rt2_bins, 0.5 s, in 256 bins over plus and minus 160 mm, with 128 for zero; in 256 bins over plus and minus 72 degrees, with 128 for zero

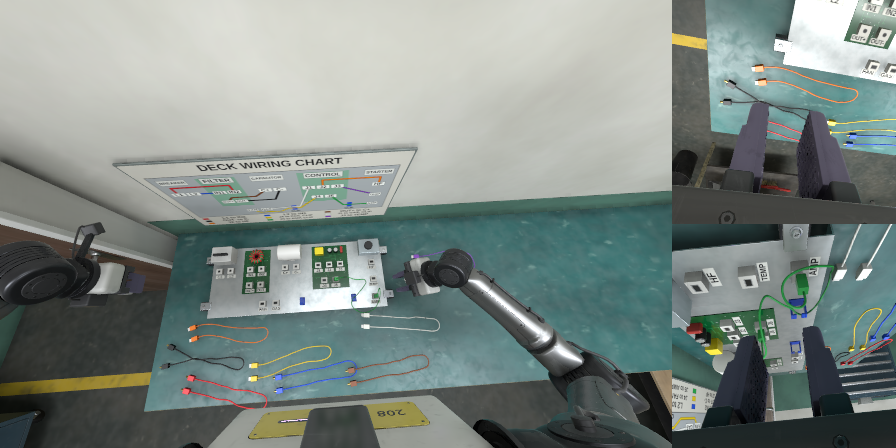R 284 -207 154, -7 51 -86, -99 -12 1, 28. L 300 450 337, 0 0 -100, 0 -100 0, 24. Base. Head -4 69. Camera 216 -4 852, 36 -2 -93, -6 -100 0

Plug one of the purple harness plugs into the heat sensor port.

0 153 45 98 162 132 135 178 128 128 128 128 128 128 190 128 128 128 128 128
